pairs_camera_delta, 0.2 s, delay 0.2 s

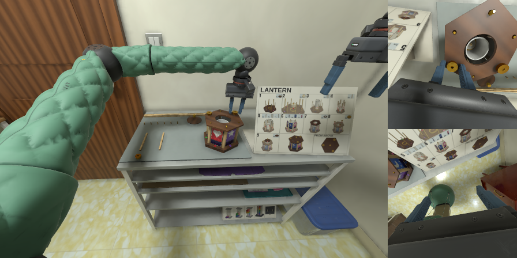R 430 -104 354, 0 81 58, 99 9 -14, 110. L 193 -85 604, 0 81 58, -99 -9 13, 33. Base. Camera 446, 0 -81 -59

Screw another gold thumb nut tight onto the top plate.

R: position x=+0 y=+0 z=+0 | L: position x=-1 y=+0 z=+0 rotation rx=-0.1 ry=-42.2 rz=-30.3 | base forward=+0 left=+0 turn_left=+0.0
